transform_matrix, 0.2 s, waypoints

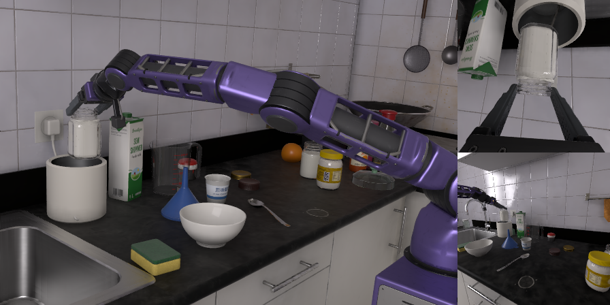R 811 280 261, 85 -19 -48, 22 97 1, 61. Camera -241 1008 473, 62 -75 -23, -76 -65 7
matrix: -0.469 0.223 0.854 0.811 0.114 0.975 -0.192 0.280 -0.876 0.007 -0.483 0.261; gripper: 0.061

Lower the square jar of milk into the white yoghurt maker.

matrix: -0.466 0.223 0.856 0.810 0.113 0.975 -0.192 0.280 -0.877 0.008 -0.480 0.263; gripper: 0.051
